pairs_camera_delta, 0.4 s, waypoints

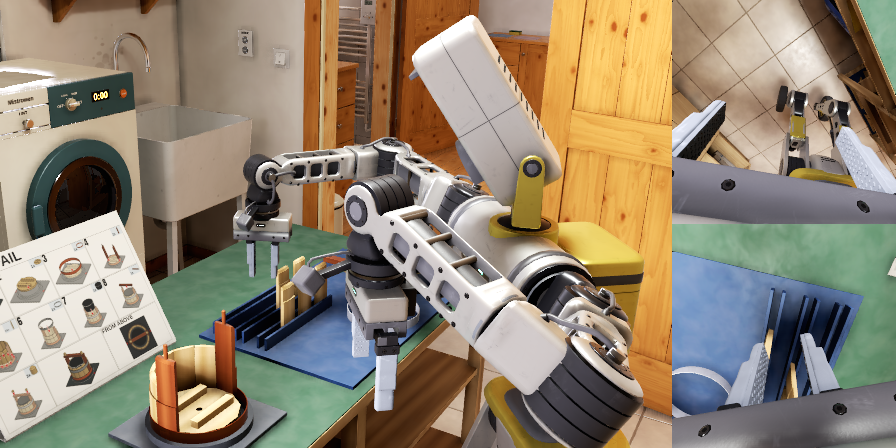R -148 95 1619, -2 94 34, -100 -5 8, 33. L 42 175 944, -2 94 34, -19 -34 92, 110. Base. Camera 1638, 2 -94 -34

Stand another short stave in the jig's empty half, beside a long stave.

R: position x=+46 y=+13 z=+57 rotation rx=-0.3 ry=+24.2 rz=+8.8 | L: position x=+0 y=+0 z=+0 rotation rx=-0.1 ry=+0.0 rz=+0.0 | base forward=+0 left=+0 turn_left=+0.0
